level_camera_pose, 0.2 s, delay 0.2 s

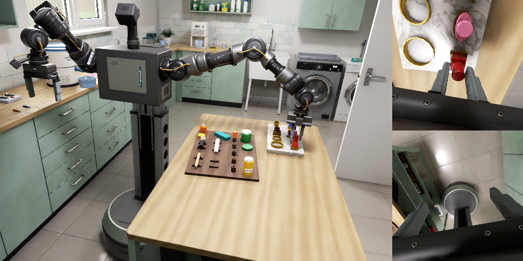R -561 341 1065, 0 100 0, -96 0 29, 110. L 506 582 1288, 0 100 0, 94 0 -34, 28. Base. Camera 665, 1 40 92, 100 -3 0
R360585516500600500404500529110 L626646572500600500594500466028 B500500500

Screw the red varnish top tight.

L626646572500600500597500476016
